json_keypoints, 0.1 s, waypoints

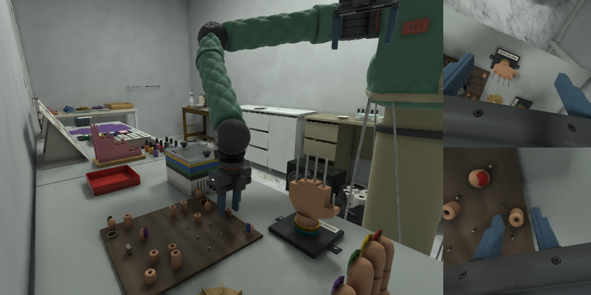R 720 -341 831, -2 -8 -100, -98 20 0, 38. L 440 -134 1262, 0 0 -100, 0 100 0, 110. Base. Camera 1161 32 1167, -72 -64 -27, -66 75 -2
{"right": {"points": [722.7, -331.4, 950.5, 748.6, -347.2, 830.9, 692.1, -335.8, 831.0]}, "left": {"points": [440.5, -133.9, 1382.2, 440.4, -68.7, 1262.3, 440.4, -198.7, 1262.1]}, "base": [0.0, 0.0, 0.000]}

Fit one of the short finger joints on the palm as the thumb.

{"right": {"points": [722.2, -331.6, 950.0, 730.6, -343.8, 830.5, 711.0, -339.9, 830.4]}, "left": {"points": [441.0, -134.2, 1381.8, 441.0, -69.0, 1261.9, 441.0, -199.0, 1261.8]}, "base": [0.4, -0.5, 0.000]}
